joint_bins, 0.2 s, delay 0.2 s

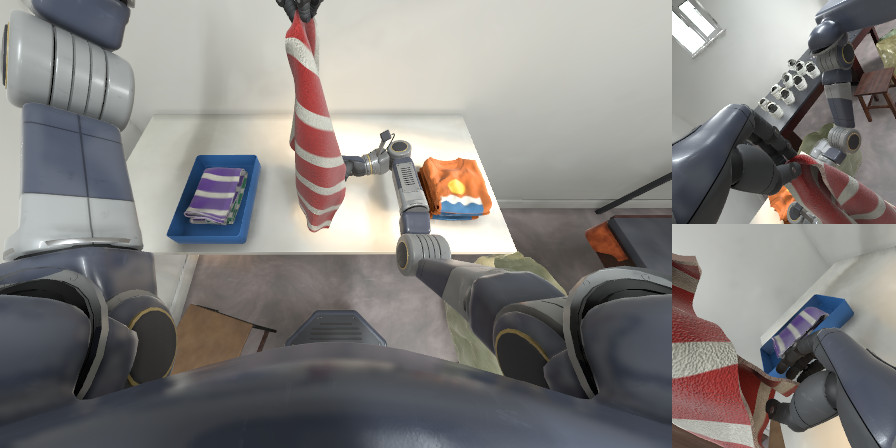R joints -7 42 8 42 76 -100 -14, 483 42 171, -75 64 -17, 65 76 0, 32, tips 15 24 125, 21 70 125, 4 71 125, -13 71 122, -28 73 109. L joints 14 107 -51 39 136 -115 -61, 463 42 547, -18 -29 -94, 50 80 -34, 1, tips 19 -37 125, 21 -53 126, 5 -52 125, -13 -47 121, -28 -49 109. Torso joints 623. Base. Head 0 62. Camera 99 0 665, 47 0 -88, 0 -100 0

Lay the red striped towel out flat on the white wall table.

128 128 128 128 128 128 128 66 128 132 128 128 124 128 128 124 128 128 123 128 128 124 128 128 128 128 128 128 128 128 0 128 128 128 128 128 128 128 128 128 128 128 128 128 128 128 128 128 128 128 128 128
